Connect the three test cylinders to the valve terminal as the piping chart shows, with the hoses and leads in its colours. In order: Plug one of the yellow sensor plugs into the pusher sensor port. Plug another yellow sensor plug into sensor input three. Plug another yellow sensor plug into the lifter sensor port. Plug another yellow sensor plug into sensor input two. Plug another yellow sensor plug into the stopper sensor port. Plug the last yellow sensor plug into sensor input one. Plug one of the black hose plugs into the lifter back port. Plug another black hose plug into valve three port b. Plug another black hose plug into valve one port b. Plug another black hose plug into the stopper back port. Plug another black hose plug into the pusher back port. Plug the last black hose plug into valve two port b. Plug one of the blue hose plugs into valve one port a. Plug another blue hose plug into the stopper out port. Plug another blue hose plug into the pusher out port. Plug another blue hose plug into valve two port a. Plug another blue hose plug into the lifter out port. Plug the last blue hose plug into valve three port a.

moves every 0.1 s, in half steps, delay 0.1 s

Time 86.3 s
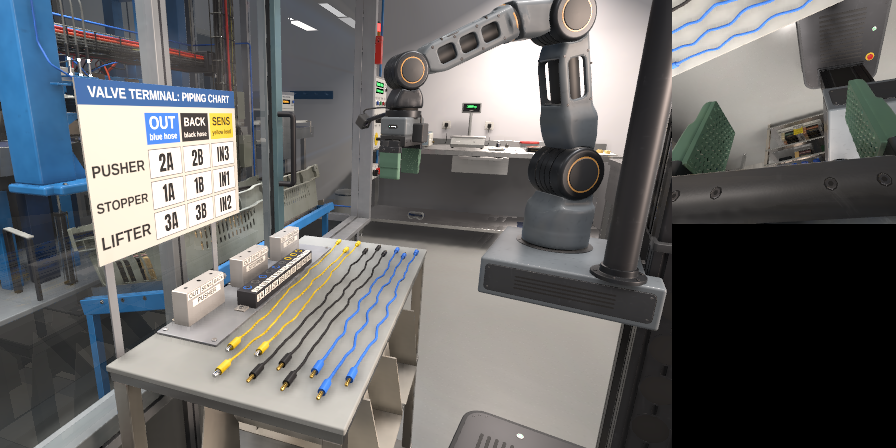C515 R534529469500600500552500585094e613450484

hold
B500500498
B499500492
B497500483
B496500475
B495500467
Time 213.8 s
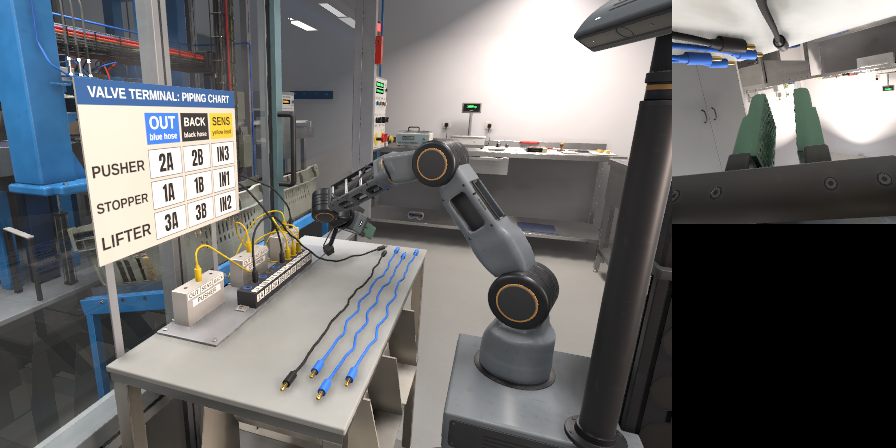C515 R528583553564552556434501575019e557522478

hold
R508516508502494501500
R515534515502490501500
R518540520501492498500
R519540521501494498500
R521534522500496500500
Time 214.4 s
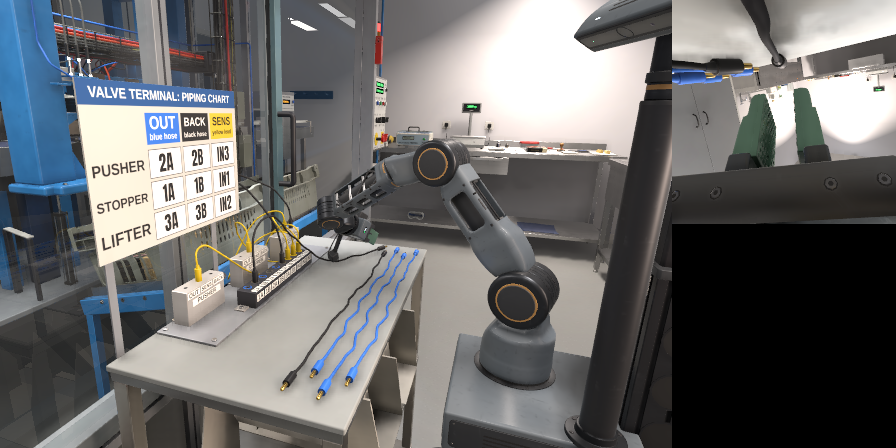C515 R531590556562551560430501571019e557523480

R522522520
R521514517
R524506514
R521504513
R516502509
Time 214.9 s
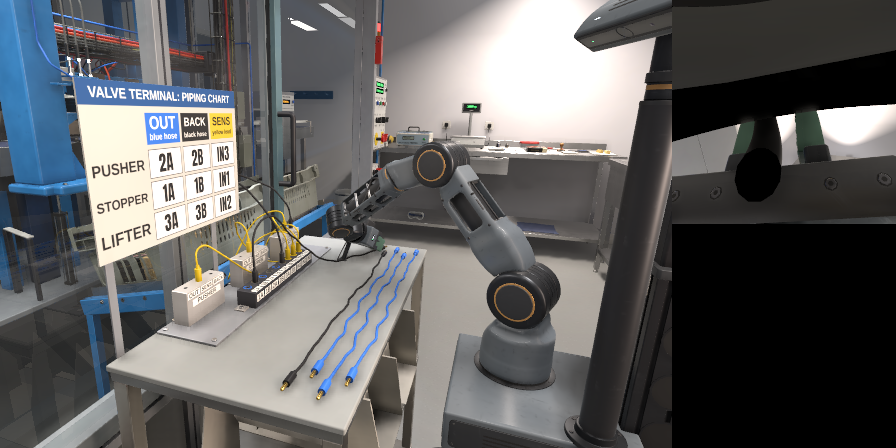C515 R537595561561552560429501570019e559523483

R508504506
R503504503
hold
hold
R500502500500500500481
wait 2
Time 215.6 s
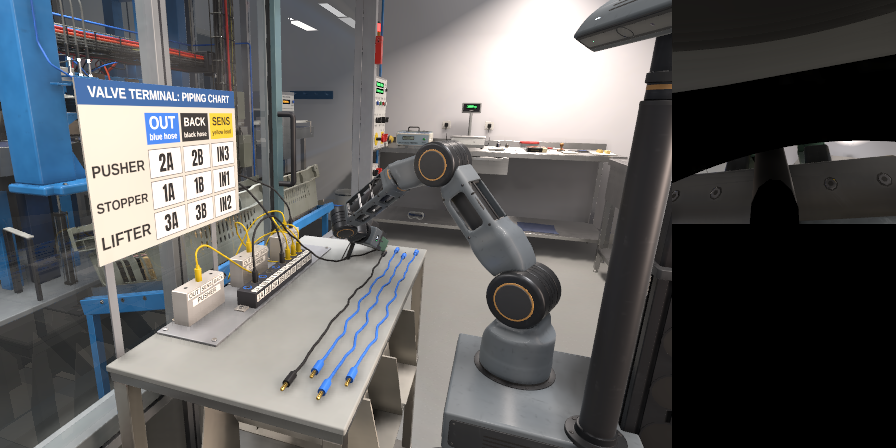C515 R539596562561552560429501571019e559523483

hold
hold
hold
hold
hold
R500492500496500505500
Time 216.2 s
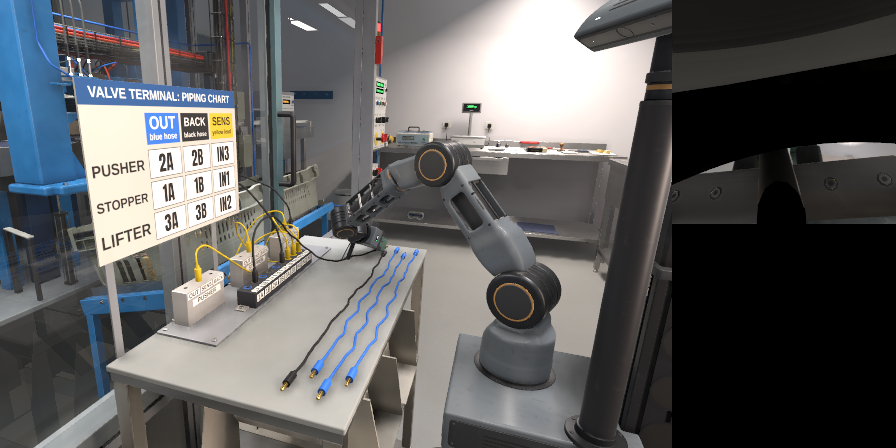C515 R539596562561552560429501571011e559523483

R500480500489500511500
R502470501484502517500
R502464501477502523500
R502458501472504530500
R502456501468504534500
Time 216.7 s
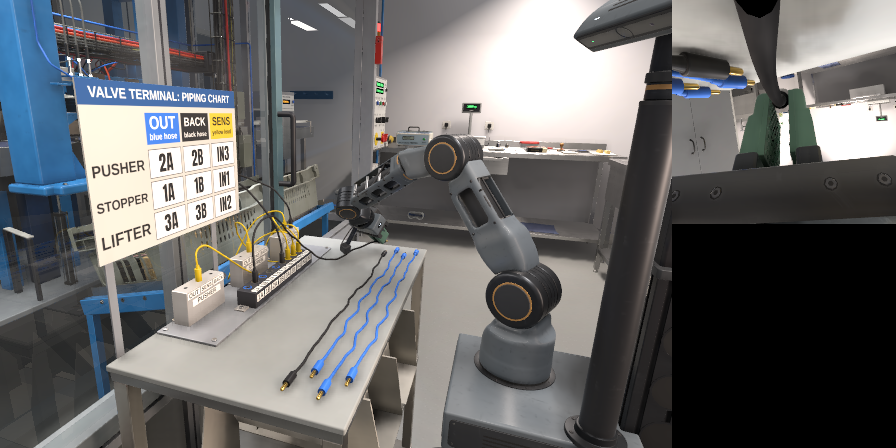C515 R539588562550572548430501572011e566518481

R501458503468504536500
R501458503468506536500
R499458502468506534500
R499460502468508534500
R500462500469508537500
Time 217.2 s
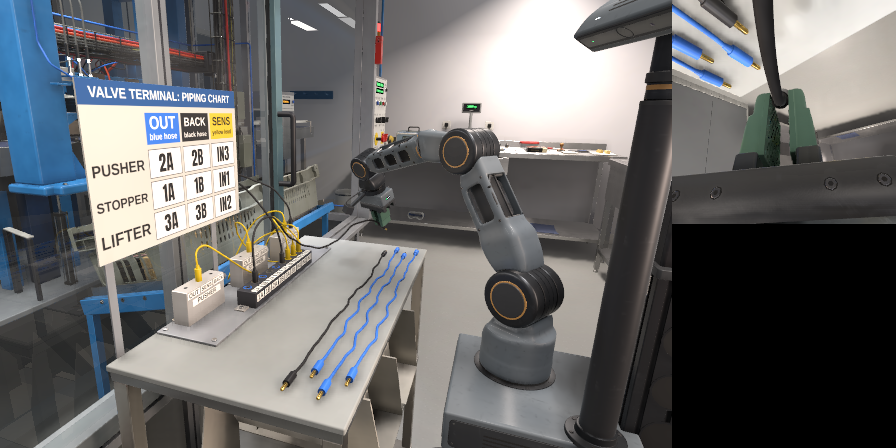C515 R539576563524595520435500576011e573517483

R498464499469508539500
R496462498469510537500
R495462496471510538500
R490462492473512539500
R488460488473514539500
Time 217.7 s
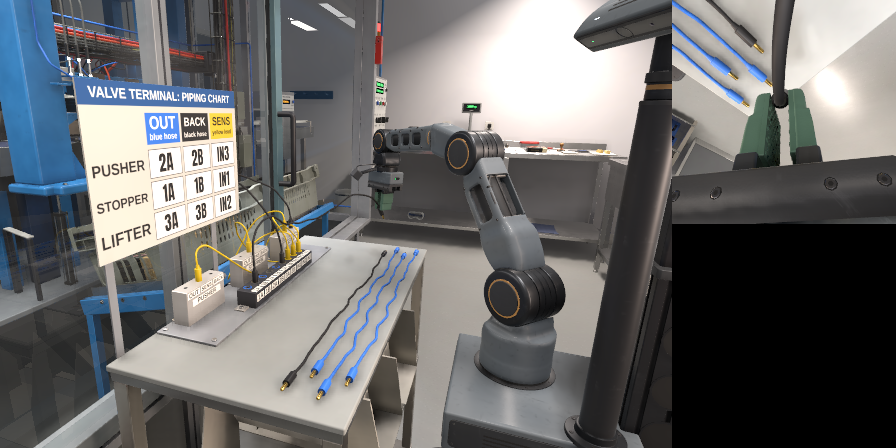C515 R538565562488599493442499582011e578518488

R481458483473514539500
R473454476477516540500
R456450465480522537500
R442446452482528534500
R429448440487528527500
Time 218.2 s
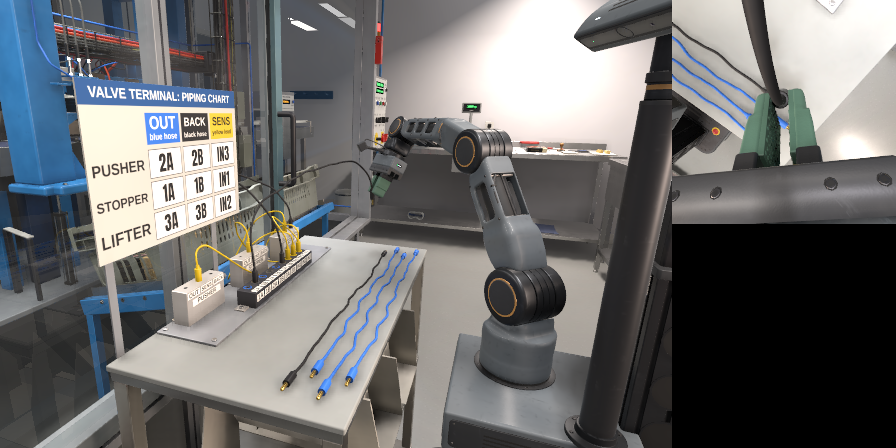C515 R528552554452585479459500591011e582516485

R423456435492528518500
R419464434498526510500
R418470431500526504500
R416478431499526502500
R415482432500524500500
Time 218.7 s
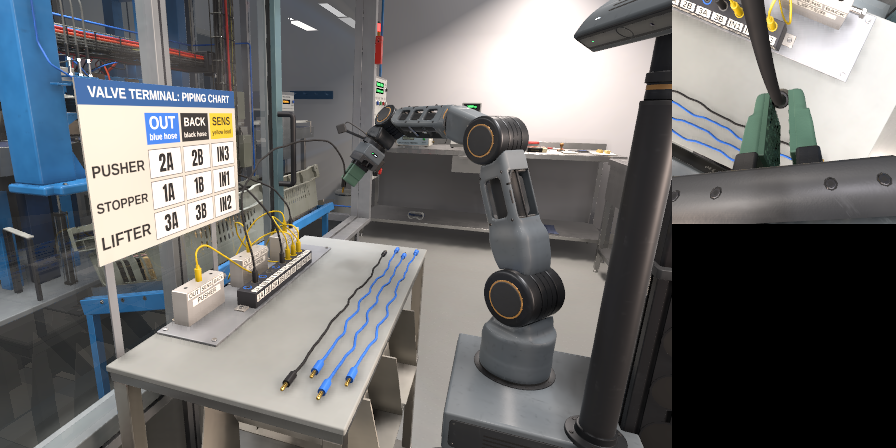C515 R506543535440580490484500599011e582509470

R417488435501522498500
R415490432502522496500
R413494433500522496500
R411498437500524496500
R410502441500524496500
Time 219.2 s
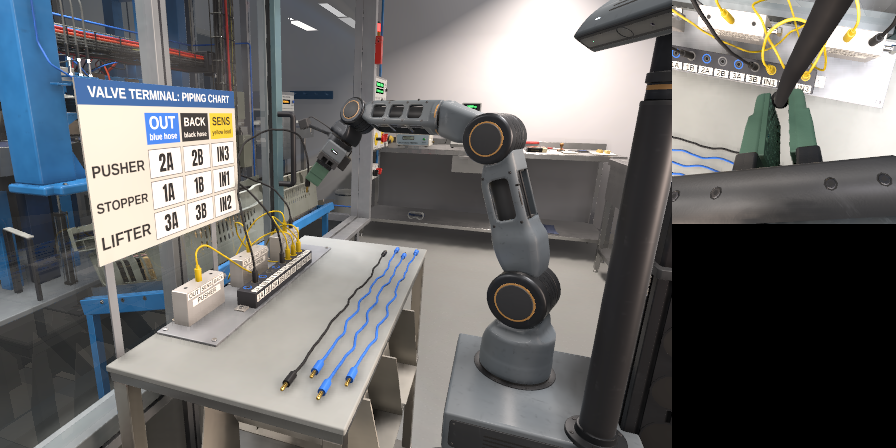C515 R482541517443582504506500600011e577509464

R408504445500524496500
R404514460500528496500
R407530474500530496500
R430562491497524497500
R457588504497516497500
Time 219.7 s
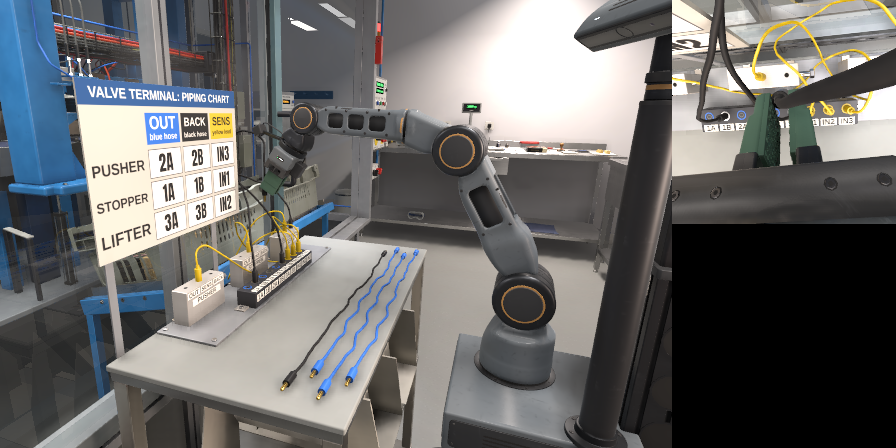C515 R458548507450585516530499595011e560516465

R482592508499508497500
R495582502
R500564500
R502550501499500497500
R502534501
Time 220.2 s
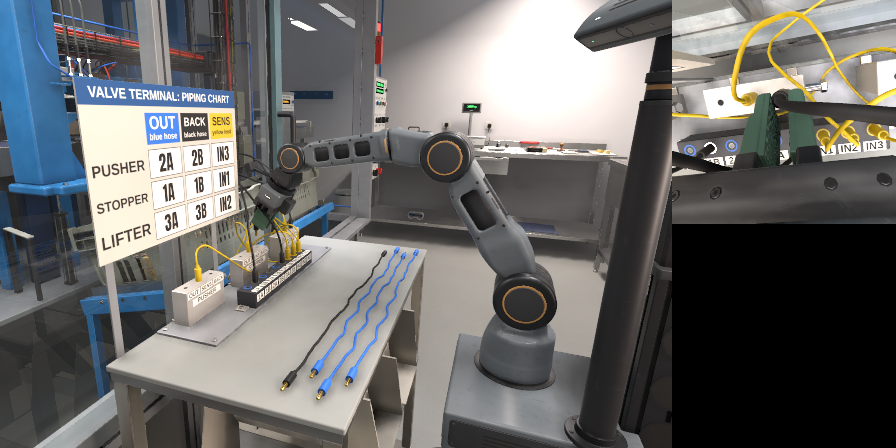C515 R455569508452586517533500594011e557518466

R502524501
R500512500
R500504500
hold
hold
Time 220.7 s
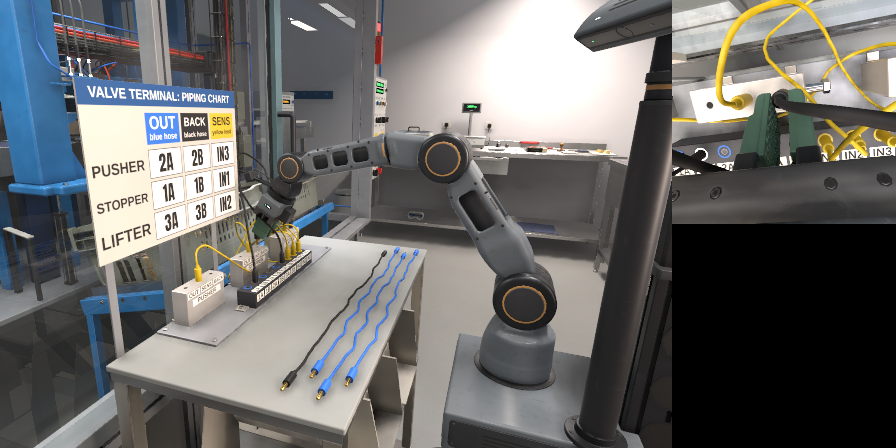C515 R456572508452586517533500594011e556518466

hold
R500506500
R500512500
R500516500
R500514500
R500510500
R500506500
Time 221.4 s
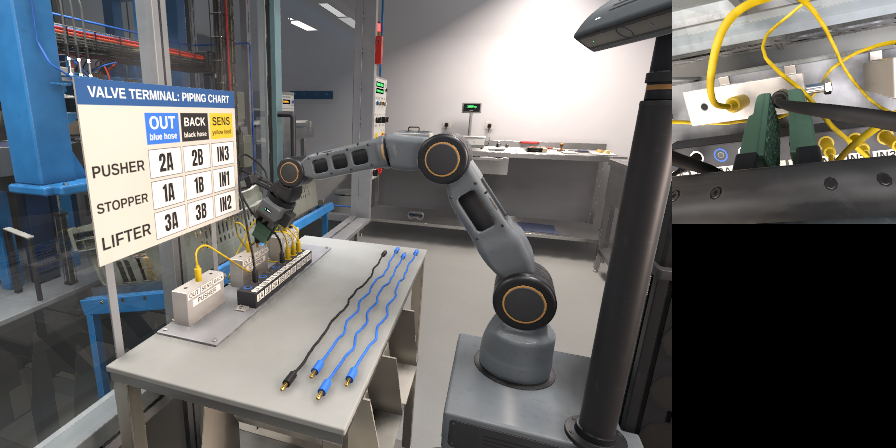C515 R456575508452586517533499594011e556518466

hold
hold
R500516500
R500526500
R500534500
R500536500
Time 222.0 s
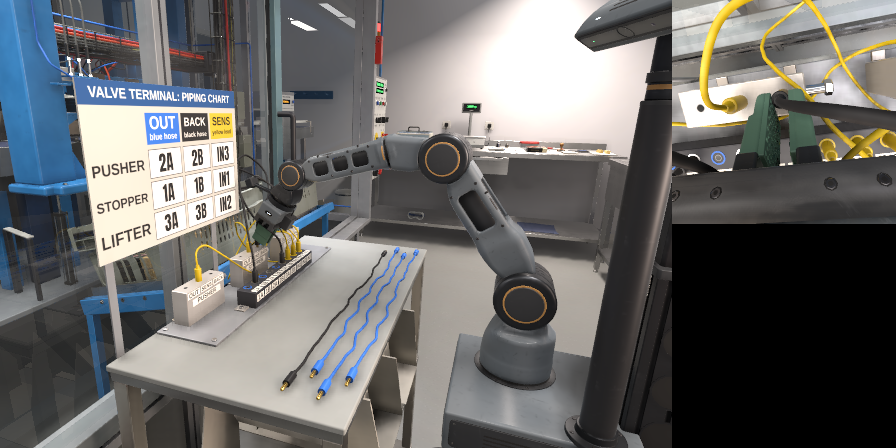C515 R456577508451585518533500594011e556518466

R500536500
R500524500
R500512500498500495500
R500500500
R500498500
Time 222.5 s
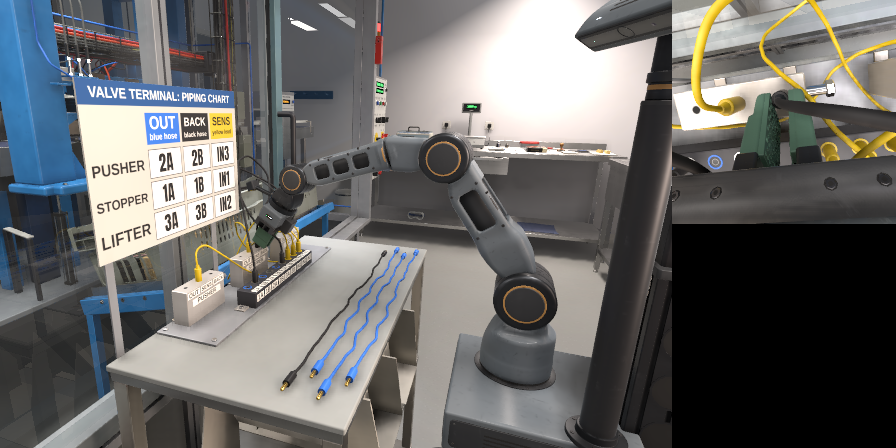C515 R456578508451585518534500594011e556518466

hold
hold
hold
R500498500500500500510
R500498500500500500508
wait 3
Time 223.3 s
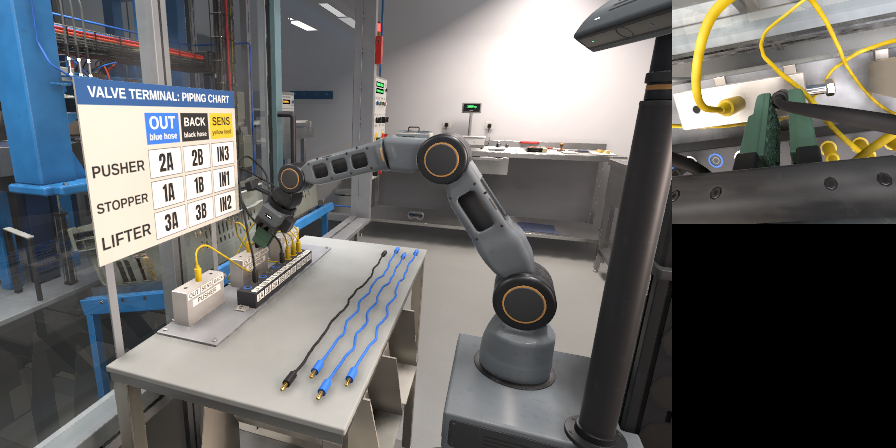C515 R456578508452586517533500594019e556519466

hold
R502498501
R508486497
R516472492499502497500
R525454487498506495500
